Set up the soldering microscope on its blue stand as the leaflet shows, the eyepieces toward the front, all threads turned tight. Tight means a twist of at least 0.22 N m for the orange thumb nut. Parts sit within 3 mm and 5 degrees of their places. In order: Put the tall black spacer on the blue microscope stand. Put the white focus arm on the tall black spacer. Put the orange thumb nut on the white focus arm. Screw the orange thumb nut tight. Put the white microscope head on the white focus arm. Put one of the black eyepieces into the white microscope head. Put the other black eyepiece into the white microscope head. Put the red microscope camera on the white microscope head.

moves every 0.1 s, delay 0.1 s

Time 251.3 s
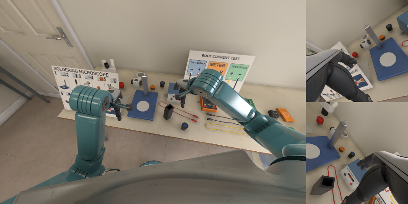C555 R534607334500600500483500599096t515488623i521606624m504606625e599590281 L462602314500600500517500401096t515512623i521394624m504394625e444608249

hold
R497503499499497504500t500506501i500494501m500494500
R493507498498491511500t500511501i500489501m500488500
R491511497496486516500t500511501i500488501m500488500
R490512497494484520500t500512500i500488500m500488500
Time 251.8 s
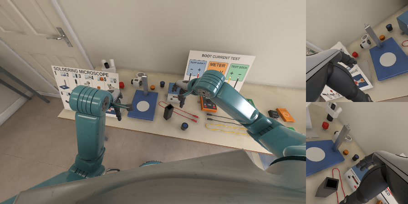C555 R532609333491600497475500597086t515496624i521597626m504598625e601590279 L462602314500600500517500401096t515512623i521394624m504394625e444608249

R490512498492483521500t500512500i500489500m500488500
R490513498491483521500t500505500i500498500m500498500
R491514499490483520500t501518500i500489500m500494500
R493516500490484519500t500503500i500497500
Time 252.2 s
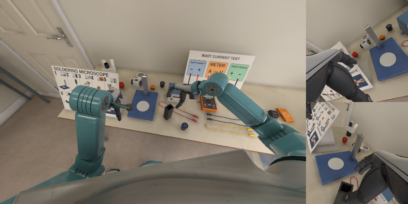C555 R527614331466592480452501588066t515507624i521587626m504588625e607589272 L462602314500600500517500401096t515512623i521394624m504394625e444608249

R496516502492488515500t500511499i500493499
R498515501494493510500t499495500i500502500
R499511500497497505500i500502500
R500505500
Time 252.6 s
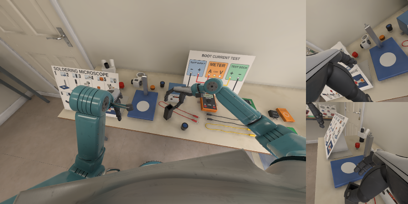C555 R525620331454581465439500579053t515514624i521582625m504584625e605590272 L462602313500600500517500401096t515512623i521394624m504394625e444608249

Rt500498500
hold
hold
R501509500500499499500t500503500i500497500m500497500
R501518501t500505500i500495500m500495500
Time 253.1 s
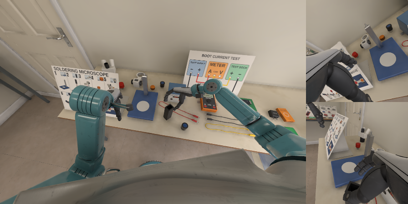C555 R525621331453581464439500579058t515511625i521583626m504584625e605590272 L462602314500600500517500401096t515512623i521394624m504394625e444608249

R501524501m500495500
R500523500t500504500i500495500m500495500
R500520499t500504500i500495500m500495500
R500515500500499500500t500504500i500495500m500495500
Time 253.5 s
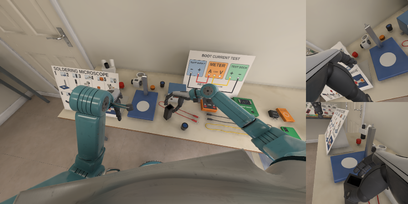C555 R525630331454581464438500579047t515516625i521577626m504577625e603593271 L462602314500600500517500401096t515512623i521394624m504394625e444608249

R500509500t500504500i500494500m500495500
Rt500504500i500494500m500495500
R500500500t500505500i500494500m500495500
Rt500505500i500494500m500495500
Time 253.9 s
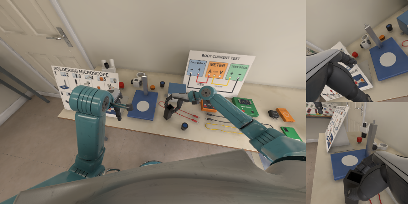C555 R525633331454581463438500578037t515520625i521571626m504572625e602594270 L462602313500600500517500401096t515512623i521394624m504394625e444608249

Rt500505500i500494500m500495500
Rt500500499i500499500m500497500
Rt501515496i500491497m500496498
Rt503529491i499483494m500492497
Rt504539485i499476491m500488495
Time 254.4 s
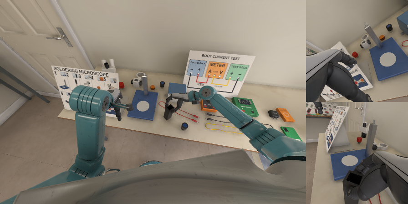C555 R525633331454581463438500578031t515521625i521567626m504568626e602594270 L462602314500600500517500401096t515512623i521394624m504394625e444608249

hold
Ri499476491m501487495
hold
hold
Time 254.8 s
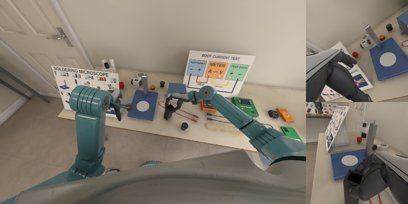C555 R525633331454581463438500578028t515524624i522566625m504568625e602594270 L462602314500600500517500401096t515512623i521394624m504394625e444608249

R500486500500501500500
R499472501500503500500
R494462508500506500500
R488458515500510500500
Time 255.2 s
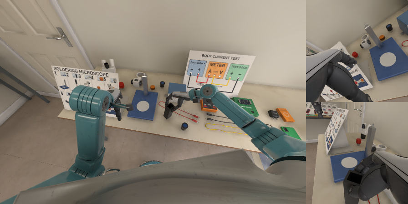C555 R525628331454581464439500579028t514524624i522566625m505568625e603592271 L462602313500600500517500401096t515512623i521394624m504394625e444608249

R483458522500512500500
R479460525500514500500
R477462527500515500500
R477462528500515500500
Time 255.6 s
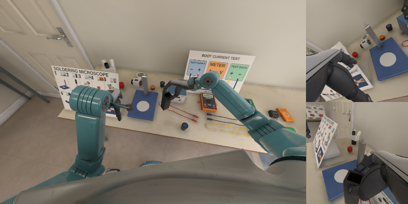C555 R518611340449581472453500588028t514524624i522566625m505568625e600590278 L462602314500600500517500401096t515512623i521394624m504394625e444608249

R477462528500515501500t506536486
R476463528500516501500
R476464528500516500500
R476464529500516500500
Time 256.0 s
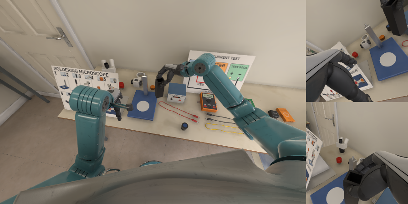C555 R508596352443581484473501596028t515524624i522566625m505567625e589589290 L462602313500600500517500401096t515512623i521394624m504394625e444608249

R476464529501516500500
R476465529501515500500
R475465529500515500500
R475467529500514500500
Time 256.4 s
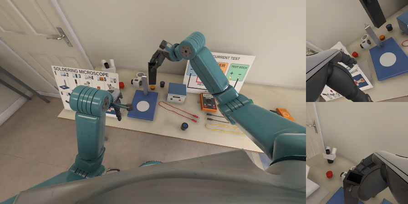C555 R499583363441581495493501600028t515524624i522566625m505567625e575582301 L462602313500600500517500401096t515512623i521394624m504394625e444608249

R476476527501512500500
R480489523501510500500e476481513
R488503514500506500500e492489507
R496512505500503500500e502498501
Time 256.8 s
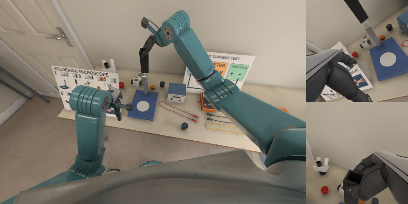C555 R489571375441581506511501599028t516524624i522566625m505567625e561573309 L462602314500600500517500401096t515512623i521394624m504394625e444608249

R500511501
R501505499501501500500
R500500500
hold
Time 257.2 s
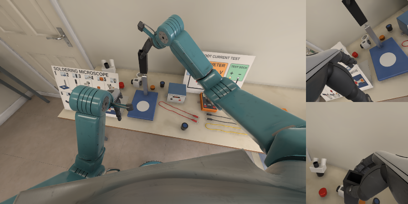C555 R487575377442581509516501599028t516524624i522566625m505567625e561573309 L462601314500600500517500401096t515512623i521394624m504394625e443608249

hold
R501503501499500500500
R500507501498501499500
R500511501
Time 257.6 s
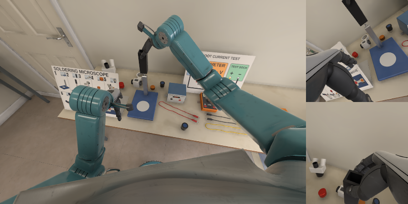C555 R487575377442581509516501599028t516524624i522566625m505567625e561573309 L462602314500600500517500401096t515512623i521394624m504394625e444608249

R500512500
R500511500
R500510500
R500507500
